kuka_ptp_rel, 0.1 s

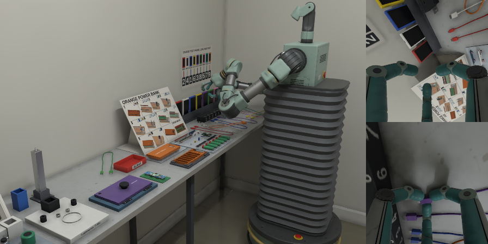R joints 44 15 -40 72 81 -125 -77, 557 -160 -1, 0 0 -100, -88 47 0, 14, tips 0 -14 132, 13 6 132, -14 8 132. L joints 43 26 -39 131 73 -142 105, 540 159 237, 73 0 -68, -68 0 -73, 36, tips 0 26 132, 23 -13 132, -23 -13 132. Torso joints 386. Base. Camera -467 1975 679, 52 -80 -29, -84 -54 0

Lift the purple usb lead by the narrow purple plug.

R: GRIP(0.5)
L: GRIP(36.1)
